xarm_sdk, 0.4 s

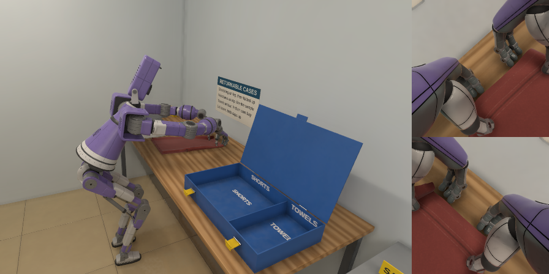R 730 -36 17, -6 8 -100, 96 27 -3, 49, tips 15 15 124, 21 79 125, 4 80 125, -12 77 122. L 730 71 17, -4 -9 -100, -96 27 2, 49, tips 15 -15 124, 21 -78 125, 4 -80 125, -12 -77 122. Base. Camera -193 -1614 789, 42 83 -37, 90 -43 6
right.set_servo_cartesian([729.6, -36.5, 16.8, -178.2, -5.3, 105.4])
right.set_gripper_position(433)
right.move_thumb(15.0, 15.2, 124.3)
right.move_index(21.0, 78.5, 125.4)
right.move_middle(4.1, 79.7, 125.3)
right.move_ring(-12.3, 76.7, 122.0)
left.set_servo_cartesian([729.7, 70.9, 16.8, 178.9, -5.6, -105.4])
left.set_gripper_position(430)
left.move_thumb(15.1, -15.5, 124.1)
left.move_index(20.7, -78.3, 125.2)
left.move_middle(4.4, -79.7, 125.3)
left.move_ring(-12.5, -76.7, 122.0)
base.move(0.0, 0.0, 0.0)

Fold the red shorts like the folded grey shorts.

right.set_servo_cartesian([726.2, -37.2, 12.0, -176.5, -5.8, 105.3])
right.set_gripper_position(84)
right.move_thumb(17.5, 46.1, 116.9)
right.move_index(20.5, 61.0, 121.9)
right.move_middle(4.2, 68.6, 123.3)
right.move_ring(-12.3, 71.6, 122.0)
left.set_servo_cartesian([726.8, 71.5, 11.8, 177.5, -6.1, -105.3])
left.set_gripper_position(345)
left.move_thumb(15.5, -26.0, 123.2)
left.move_index(20.7, -71.0, 124.7)
left.move_middle(4.4, -74.5, 124.7)
left.move_ring(-12.5, -72.2, 122.0)
base.move(0.0, 0.2, 0.0)
